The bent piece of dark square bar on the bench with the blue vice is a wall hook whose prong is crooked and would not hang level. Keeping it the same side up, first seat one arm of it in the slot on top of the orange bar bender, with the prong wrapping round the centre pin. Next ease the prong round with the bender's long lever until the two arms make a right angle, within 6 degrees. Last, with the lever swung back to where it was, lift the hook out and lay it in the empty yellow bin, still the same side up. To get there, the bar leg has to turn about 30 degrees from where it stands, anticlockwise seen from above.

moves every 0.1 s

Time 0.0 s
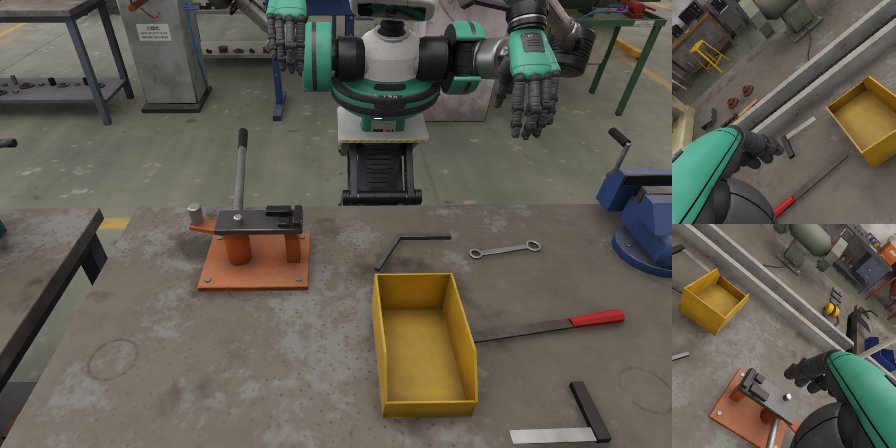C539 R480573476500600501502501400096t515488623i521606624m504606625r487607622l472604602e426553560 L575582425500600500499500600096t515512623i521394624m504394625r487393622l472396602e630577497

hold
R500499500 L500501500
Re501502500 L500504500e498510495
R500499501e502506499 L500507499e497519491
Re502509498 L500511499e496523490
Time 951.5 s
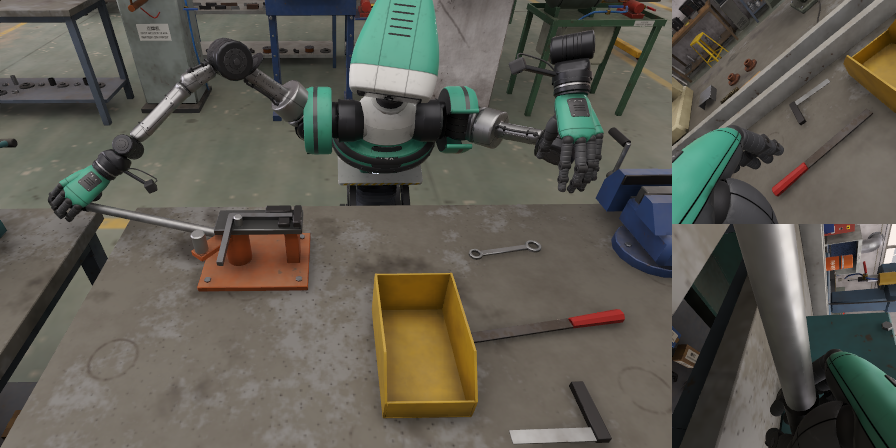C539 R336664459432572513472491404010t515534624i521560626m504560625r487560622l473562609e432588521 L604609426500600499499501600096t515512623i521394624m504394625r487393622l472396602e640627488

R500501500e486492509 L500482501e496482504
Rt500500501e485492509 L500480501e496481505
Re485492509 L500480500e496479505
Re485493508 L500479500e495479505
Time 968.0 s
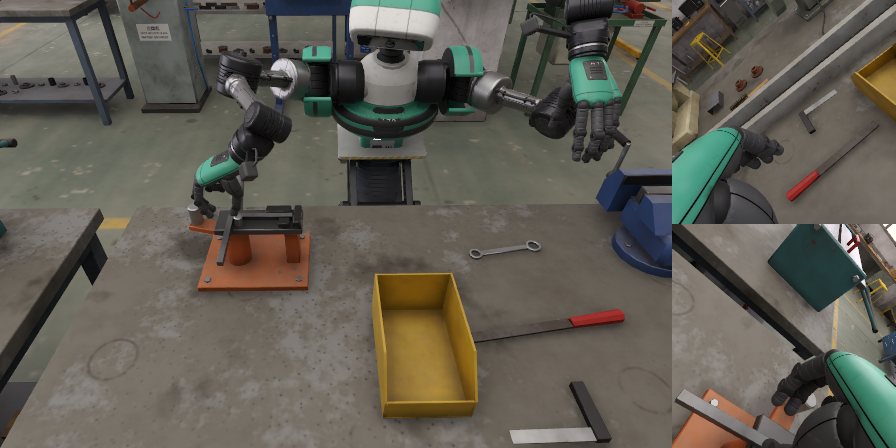C539 R443629417496599511400496502029t515525625i523569625m506568625r490540566l479539560e443590492 L604594424500600501499499600096t515512623i521394624m504394625r487393622l472396602e634612490

Re502503501 L500520499e508518499
R501499501e503503501 L500518500e507517498
Re503505501 L500518501e507518497
Re504505501 L500519501e507519497
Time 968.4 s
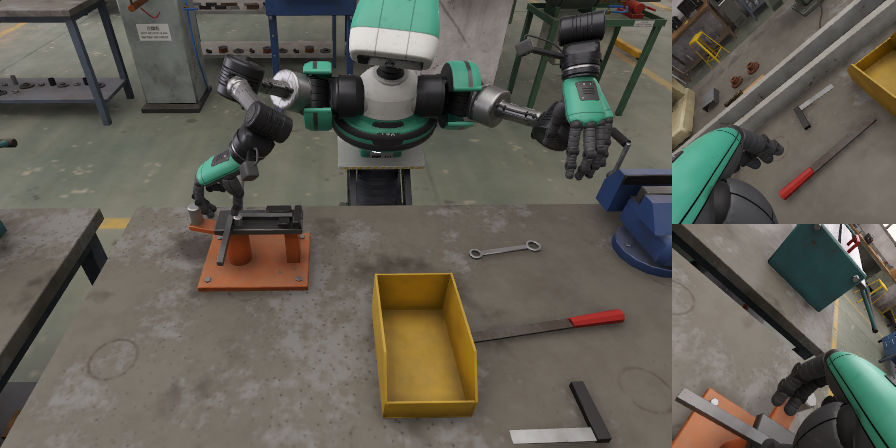C539 R443629417496599511400496502029t515525625i523569625m506568625r490540566l479539560e444592493 L604603424500600501499499600096t515512623i521394624m504394625r487393622l472396602e637620489

Re504506501 L500519500e507518497
Re505506501 L500517501e506517497
R500499501e505507501 L500517501e506517497
R500500501e506508501 L500516501e506517497
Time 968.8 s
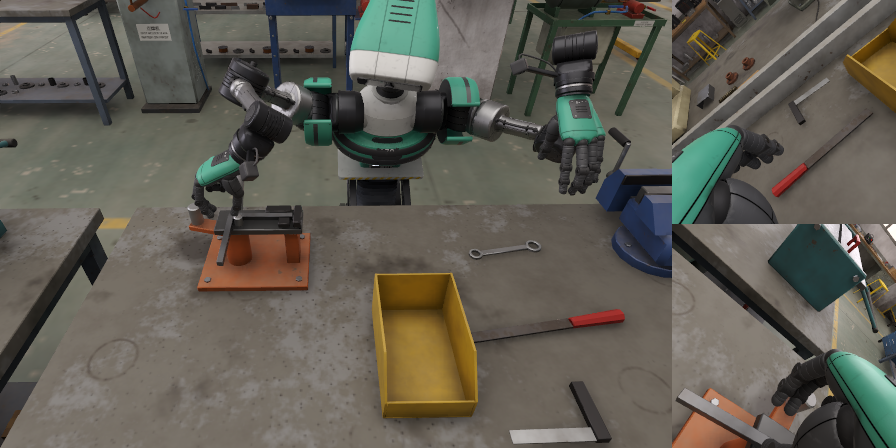C539 R443629417496599511400496502029t515525625i523569625m506568625r490540566l479539560e446594493 L604611424500600501499499600096t515512623i521394624m504394625r487393622l472396602e639627488

Re506510500 L500515501e504517495
R500500500e506511500 L500513501e503516494
Re506509500 L500510501e503513496
R500500501e505506500 L500508502499500500500e503510498
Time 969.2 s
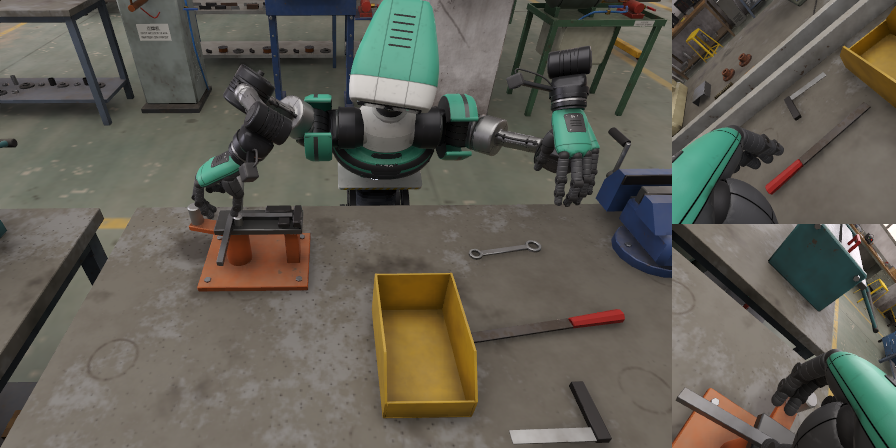C539 R443629417496599511400496502029t515525625i523569625m506568625r490540566l479539560e449599493 L604617424500600501499499600096t515512623i521394624m504394625r487393622l472396602e641634486

Re504504500 L500505502e503506500
R500501501 L500504502e503503501
Le501502500
L500500500
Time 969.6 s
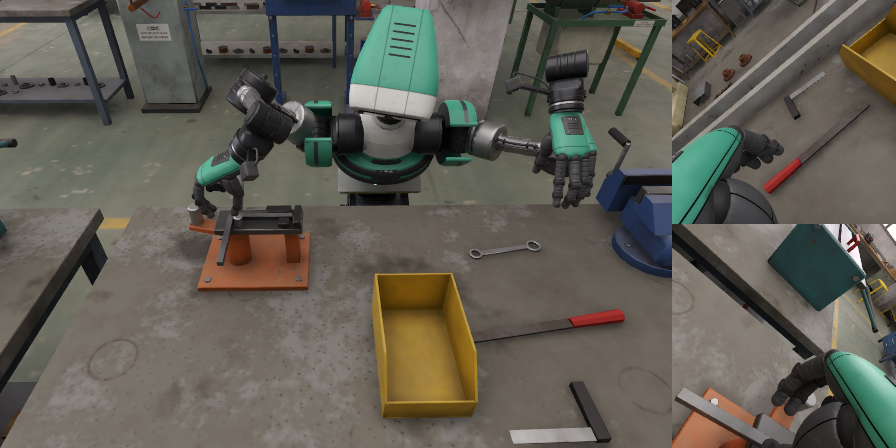C539 R443629417496599511400496502029t515525625i523569625m506568625r490540566l479539560e450600493 L604618425500600500499500600096t515512623i521394624m504394625r487393622l472396602e642636486

R500501500
hold
hold
hold
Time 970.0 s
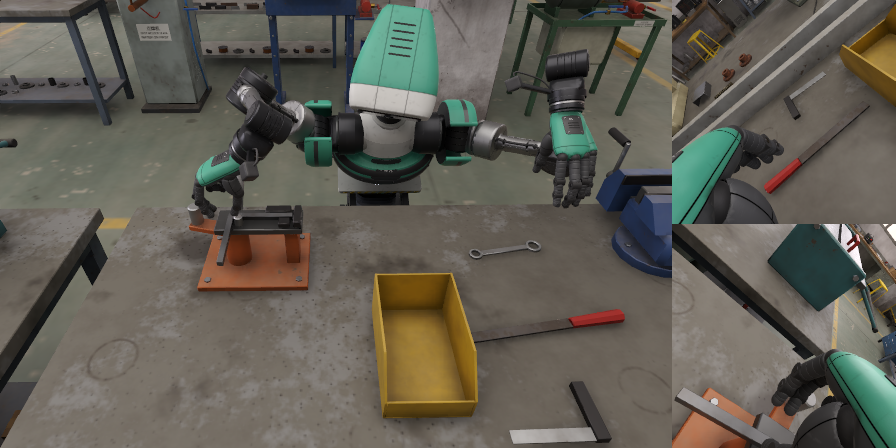C539 R443629417496599511400496502029t515525625i523569625m506568625r490540566l479539560e450600493 L604618425500600500499500600096t515512623i521394624m504394625r487393622l472396602e642636486

R500507500t500501500i500499500m500499500
R501514500
R501517499e492509498
R501517499500500499500
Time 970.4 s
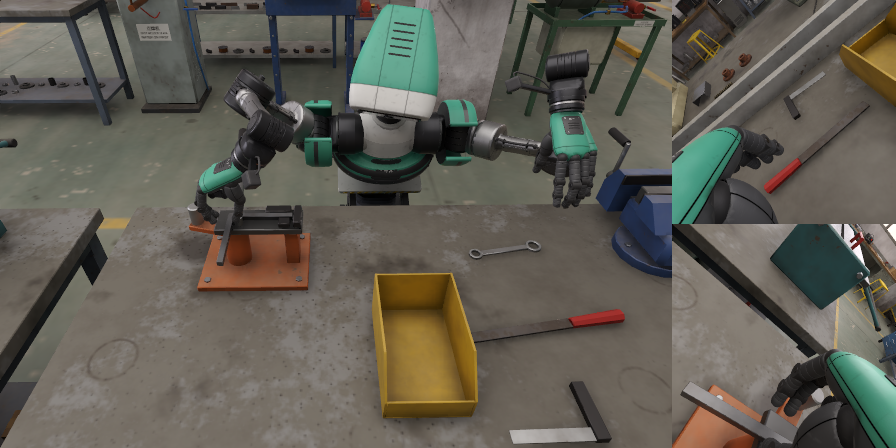C539 R443634417496599511400496502027t515525625i523568625m506568625r490540566l479539560e448602493 L604618425500600500499500600096t515512623i521394624m504394625r487393622l472396602e642636486

R501516500
R501512500
R501507501e495505498
R500503500
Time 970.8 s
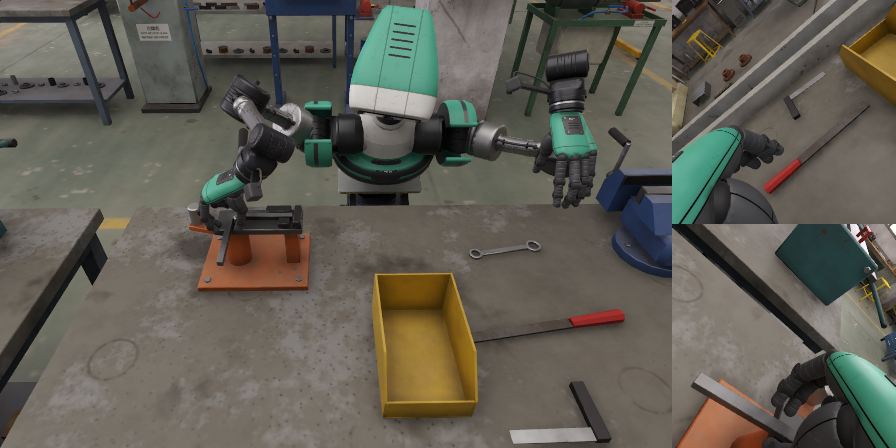C539 R444639417497599511400496502027t515526625i523568625m506568625r490540566l479539560e445604492 L604618425500600500499500600096t515512623i521394624m504394625r487393622l472396602e642636486

hold
L500501500
hold
R500501501
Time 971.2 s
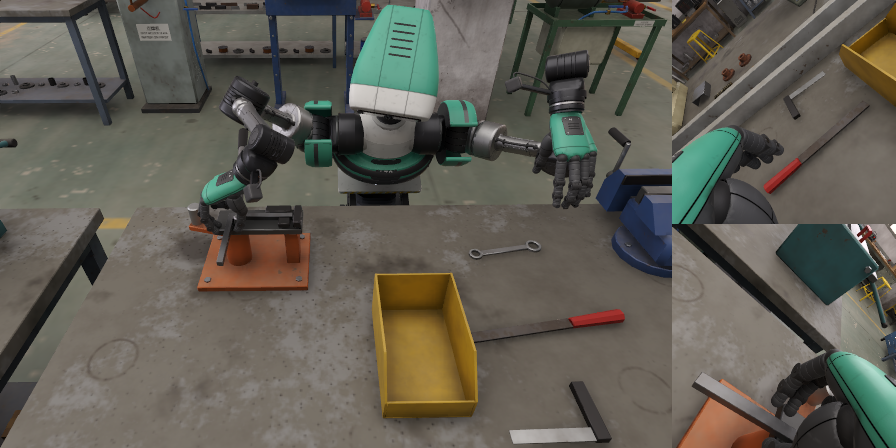C539 R444639417497599511400496502027t515526625i523568625m506568625r490540566l479539560e445604492 L604618425500600500499500600096t515512623i521394624m504394625r487393622l472396602e642636486

R500503501
R500504500
R500504500
R500504500
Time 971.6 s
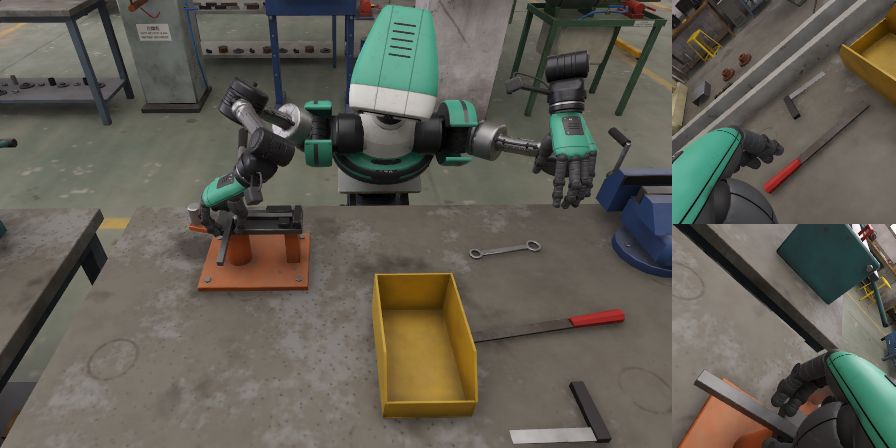C539 R444641417497599511400496502027t515526625i523568625m506568625r490540566l479539560e444605492 L604618425500600500499500600096t515512623i521394624m504394625r487393622l472396602e642636486

R500504500
R500499500
R500499500
hold
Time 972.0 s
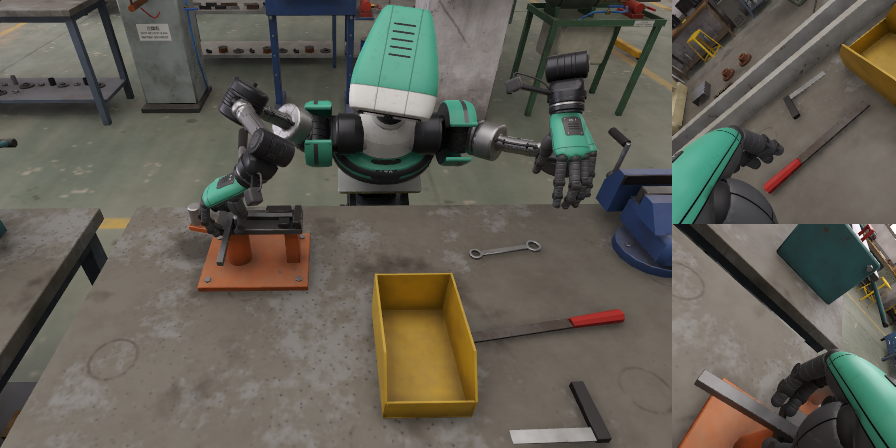C539 R444641417497599511400496502027t515526625i523568625m506567625r490540566l479539560e444605492 L604618425500600500499500600096t515512623i521394624m504394625r487393622l472396602e642636486

hold
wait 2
Rt500502500i500498500m500498500
Rt500506500i500495500m500495500
Ri500495500
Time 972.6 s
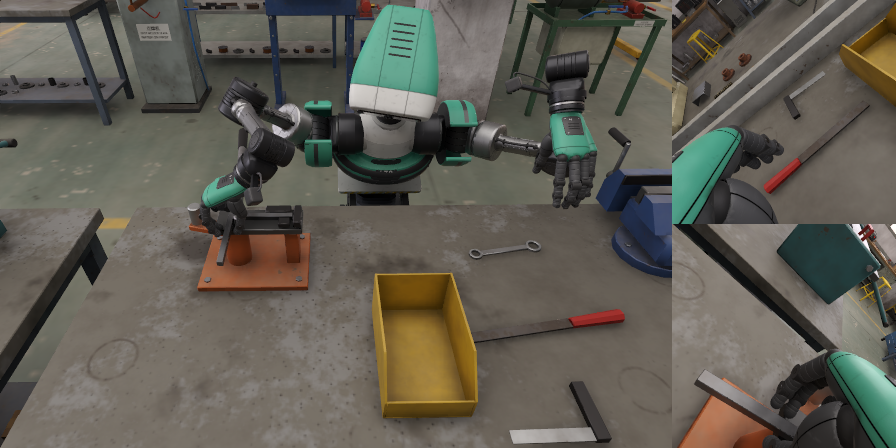C539 R444641417497599511400496502021t515529625i523565626m506564625r490540566l479539560e444605492 L604618425500600500499500600096t515512623i521394624m504394625r487393622l472396602e642636486

Rt500505500i500495500m500495500
Rt500505500i500495500m500495500
Rt500505500i500495500m500495500
Rt500505500i500494500m500495500
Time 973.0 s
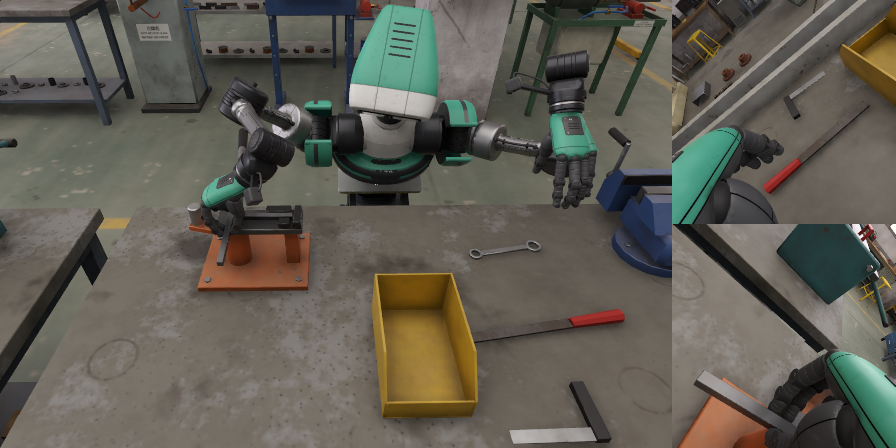C539 R444641417497599511400496502010t515534625i524559626m506559626r490540566l479539560e444605492 L604618425500600500499500600096t515512623i521394624m504394625r487393622l472396602e642636486

Rt500501500i500494500m501500500
Rt500505498i500498499m500498499
Rt501516494i499494497m500493496r500500498l500500498
Rt503526489i497489494m499488494r500500497l501500497
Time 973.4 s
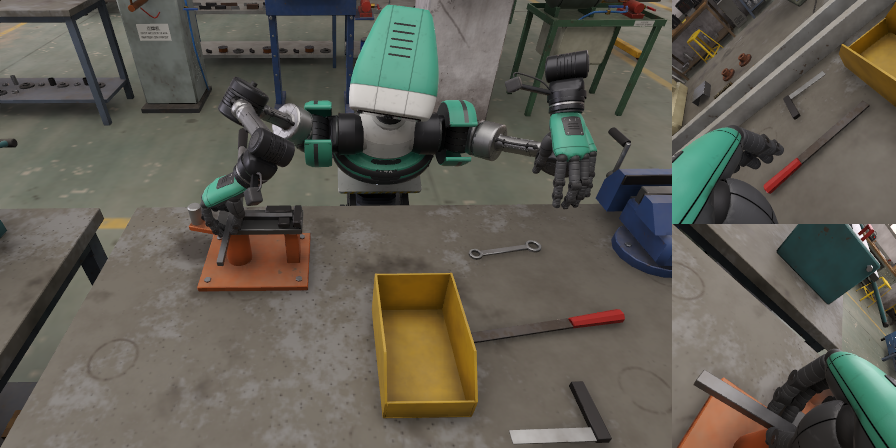C539 R444641417497599511400496502007t515536624i524558625m506559625r490540565l478539559e444605492 L604618425500600500499500600096t515512623i521394624m504394625r487393622l472396602e642636486

Rt503528488i497486494m499486493
Rr500500497l501501497
Rr500500497
Rm499487494l500500498
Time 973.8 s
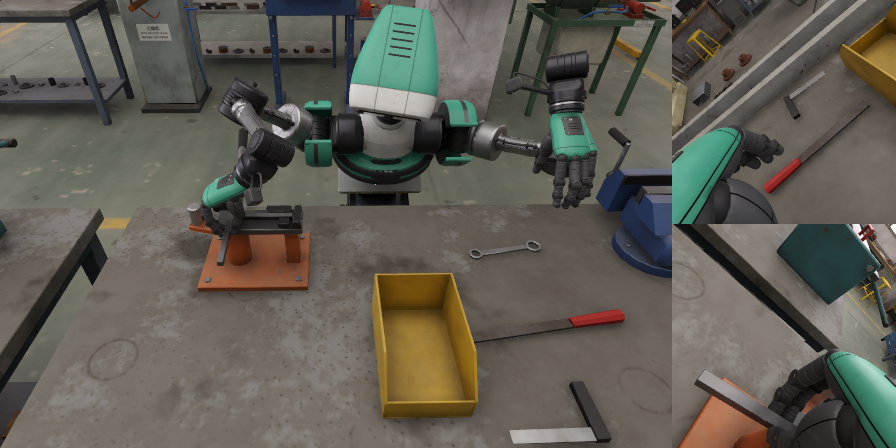C539 R444641417497599511400496502006t515537624i524558625m506558625r490540561l479540555e444605492 L604618425500600500499500600096t515512623i521394624m504394625r487393622l472396602e642636486

Rr500500497l500500498
hold
Rt504526488r500501497l500501498
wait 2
R500499501r499501498l500501498
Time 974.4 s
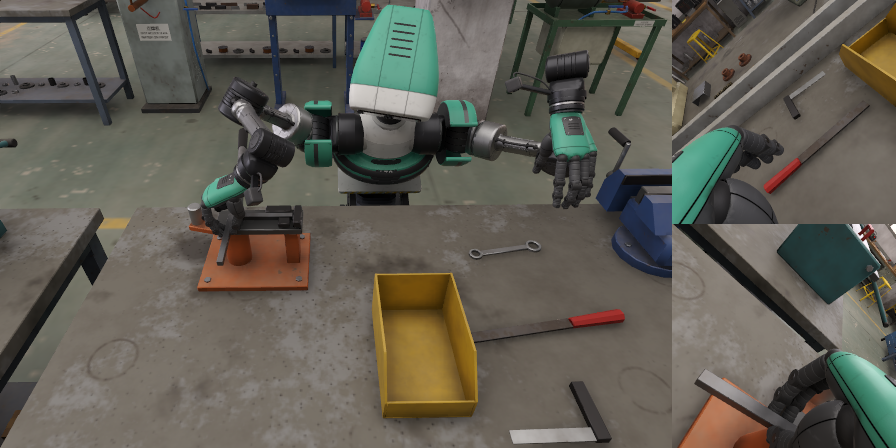C539 R444641417497599511400496502006t515537624i524558625m506558625r490541558l479541553e444605492 L604618425500600500499500600096t515512623i521394624m504394625r487393622l472396602e642636486

hold
hold
hold
R500497500
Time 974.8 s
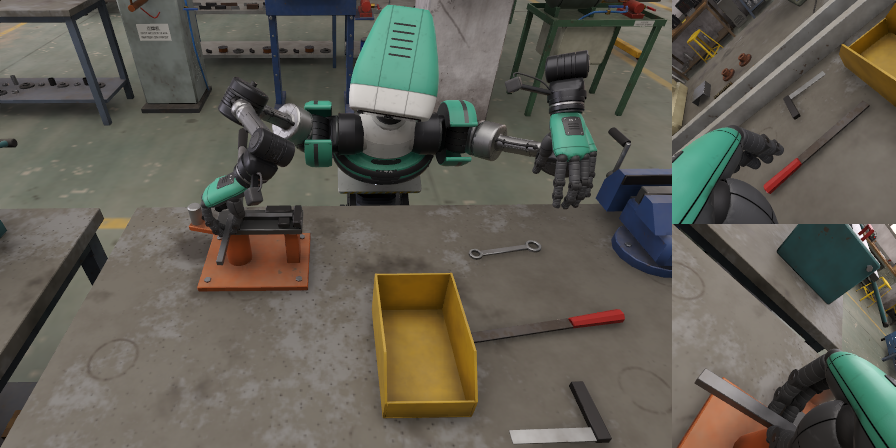C539 R444641417497599511400496502006t515537624i524558625m506558625r490542556l478542551e444605492 L604618425500600500499500600096t515512623i521394624m504394625r487393622l472396602e642636486

R500496500
R500494501
R501494501
R501494501
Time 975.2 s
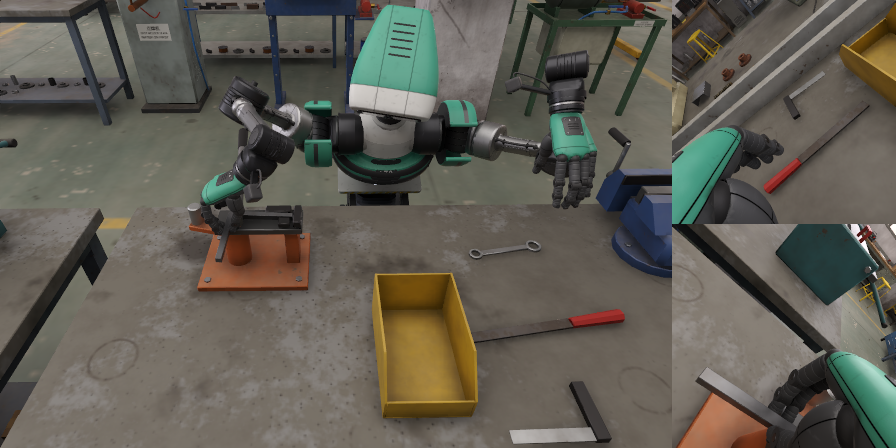C539 R444639417497599511400496502006t515537624i524558625m506558625r490542556l478542551e445604492 L604618425500600500499500600096t515512623i521394624m504394625r487393622l472396602e642636486

R500493501
R500493500
R500493500
hold
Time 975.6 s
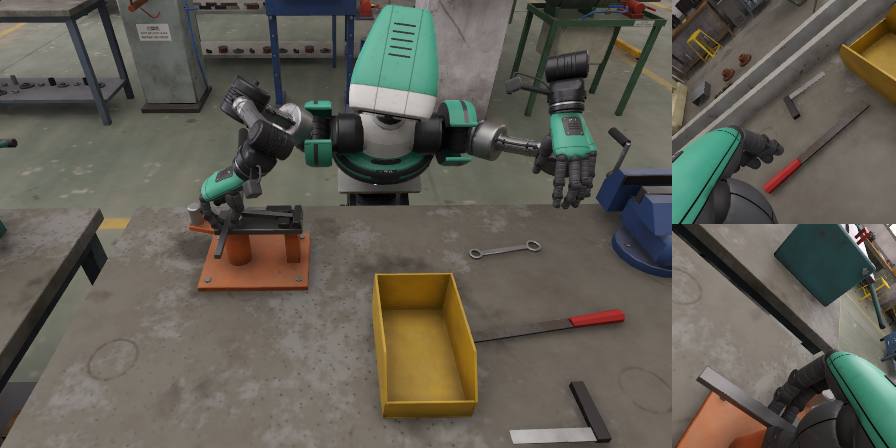C539 R444637417497599511400496502006t515536624i524558625m506558625r490542556l478542551e446604492 L604618425500600500499500600096t515512623i521394624m504394625r487393622l472396602e642636486

hold
hold
R500492501e505495502
R500485501e509491502
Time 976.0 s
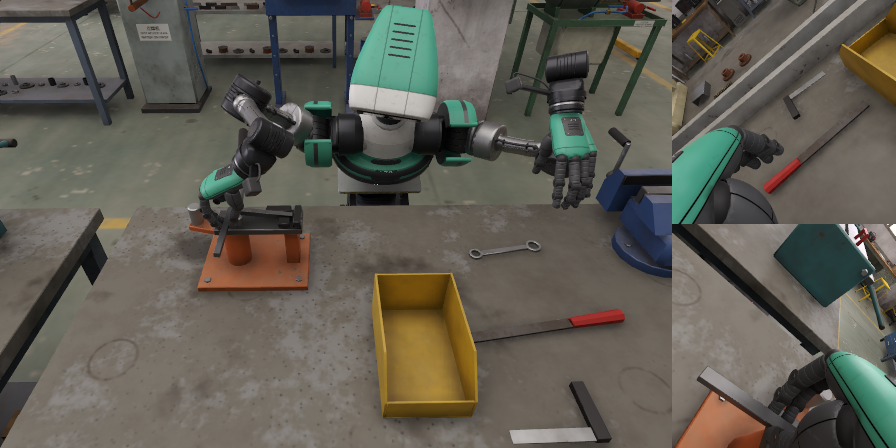C539 R444635417497599511400496502006t515536624i524558625m506558625r490542556l478542551e446603492 L604619425500600500499500600096t515512623i521394624m504394625r487393622l472396602e642636486

R501481501e510491502
R501482501e510492501
R500484501e509494501
R500486501e508495501
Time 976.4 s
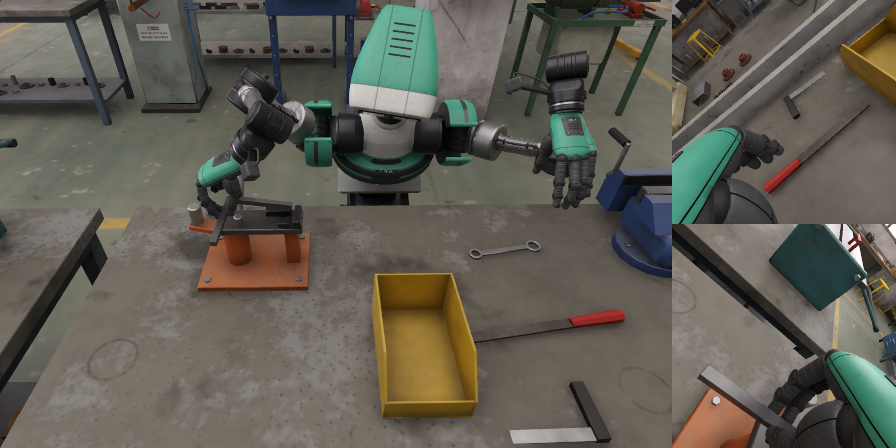C539 R444628417497599511400496502006t516536624i524558625m506557625r490542556l478542551e450600493 L604619425500600500499500600096t515512623i521394624m504394625r487393622l472396602e642636486

R500491501e505497500
hold
hold
hold
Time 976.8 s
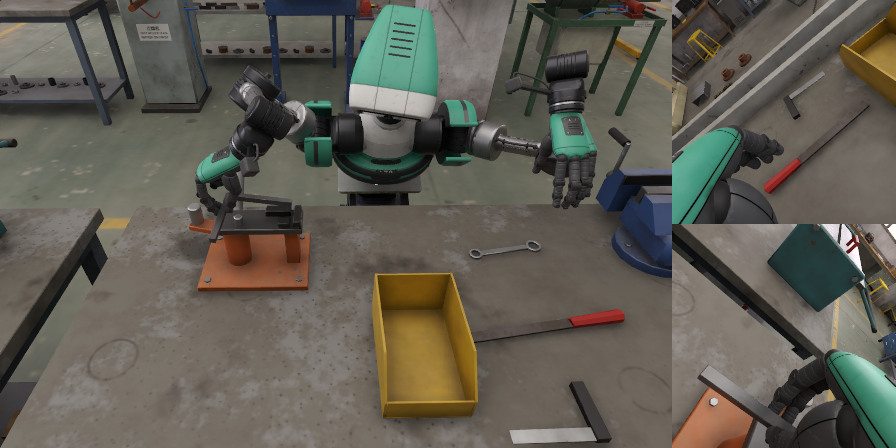C539 R444627417497599511400496502006t516536624i524558625m506557625r490542556l478542551e452599493 L604618425500600500499500600096t515512623i521394624m504394625r487393622l472396602e642636486

hold
hold
R505497496499498500500
R511495492498495501500e503503495
R517493487496492501500e503505493
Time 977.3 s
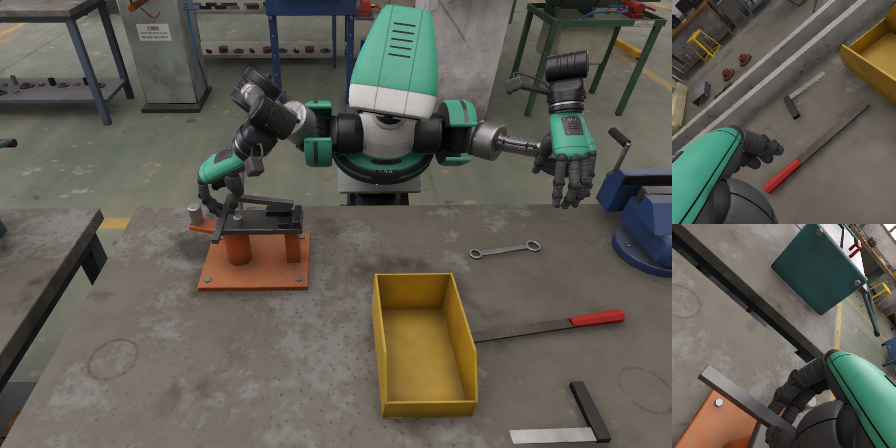C539 R446626415495599509400495499006t516536624i524558625m506557625r490542556l478542551e452599492 L604618425500600500499500600096t515512623i521394624m504394625r487393622l472396602e642636486

R520492484495491501500e506504492
R523490483495490502500e510501493
R525490483495489503500e513498496
R526491482494489503500
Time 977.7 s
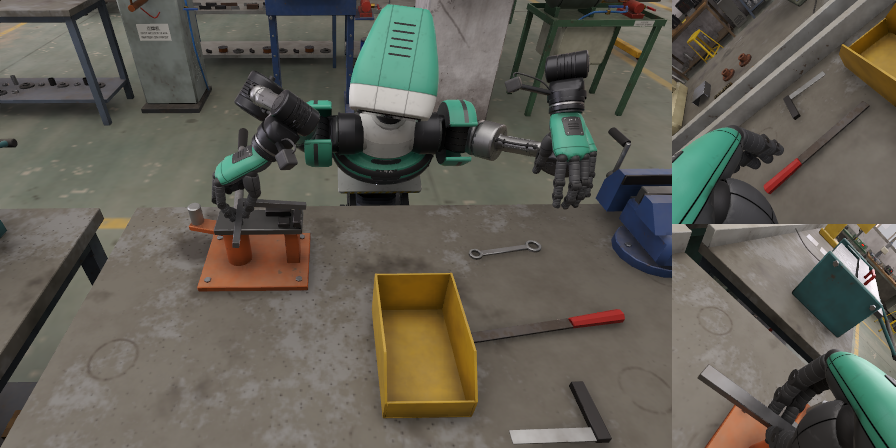C539 R455623407491600501402492484006t516536624i524558625m506557625r490542556l478542551e456600489 L604618425500600500499500600096t515512623i521394624m504394625r487393622l472396602e642636486

R526492481494488503500
R527492482494488503500
R528493483494488503500
R530493483494488504500
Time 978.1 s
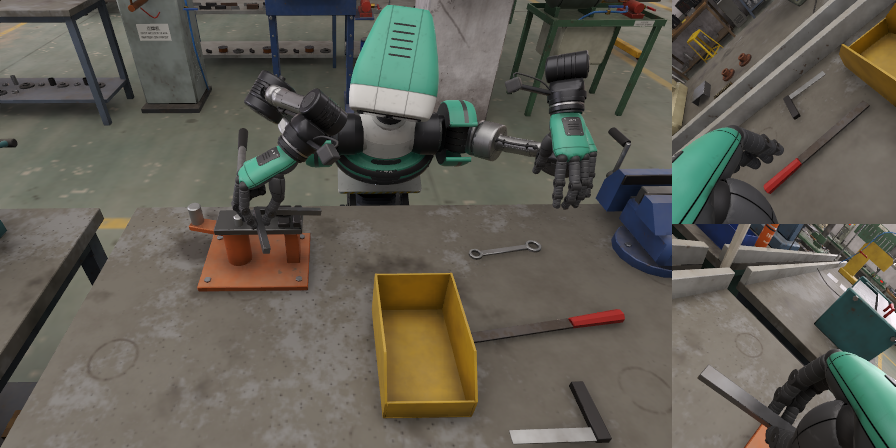C539 R466621398487599491406485468006t516536624i524557625m506557625r490542556l478542551e462599487 L604618425500600500499500600096t515512623i521394624m504394625r487393622l472396602e642636486

R531493483494487504500e510504493
R532495483494487505500
R531496483494487505500
R532495483494487505500t502527488r500501500
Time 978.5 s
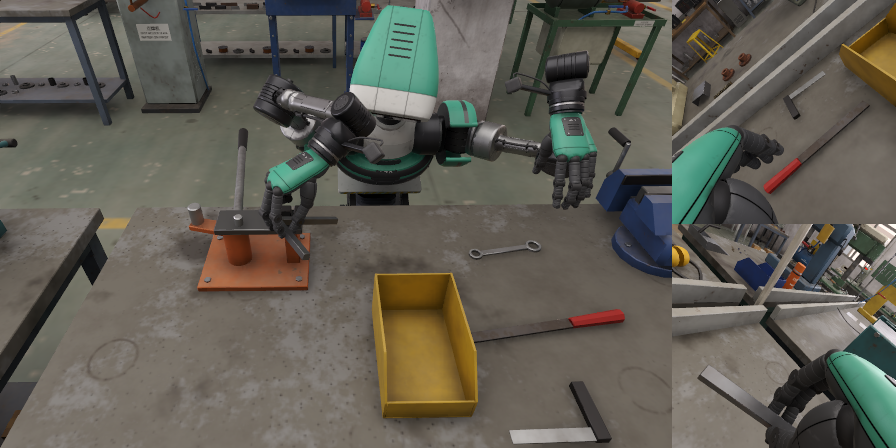C539 R480619390482596480415475453006t516536624i524557625m506557625r490542556l478542551e467600484 L604619425500600500499500600096t515512623i521394624m504394625r487393622l472396602e642636486

R533495484494486505500
R534496483494486505500
R534497483495487505500
R534497483495487504500e512511488
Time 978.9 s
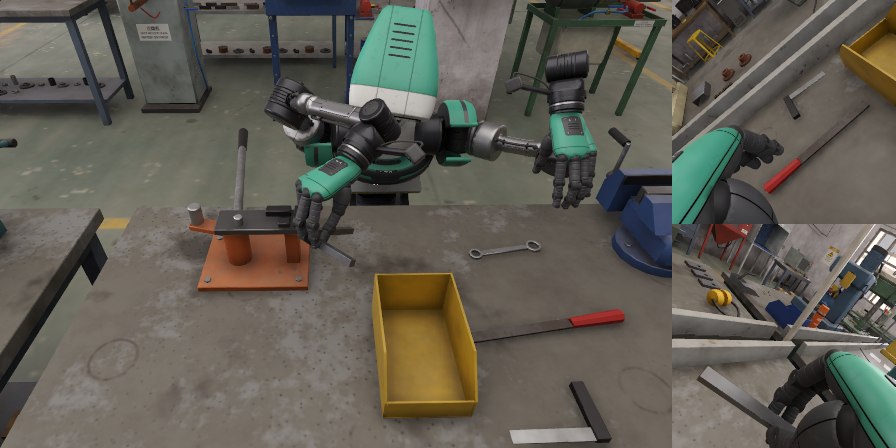C539 R492618383480593470427465441006t515536624i524557625m506557625r490543556l478542551e474601482 L604618425500600500499500600096t515512623i521394624m504394625r487393622l472396602e642636486

R535498483495487504500e511515487
R535499482495487504500e515512490
R536500483495488504500
R536500484495488503500
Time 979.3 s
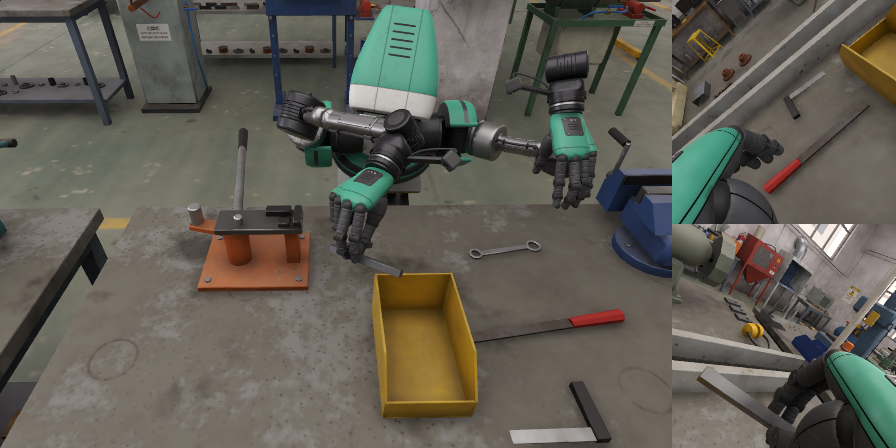C539 R507618374481590460442457431006t515536624i524557625m506557625r490543556l478542551e481607477 L604618425500600500499500600096t515512623i521394624m504394625r487393622l472396602e642636486

R536501484496488503500
R535502483496489503500
R535502484496489503500
R532502486497490503500e525518494
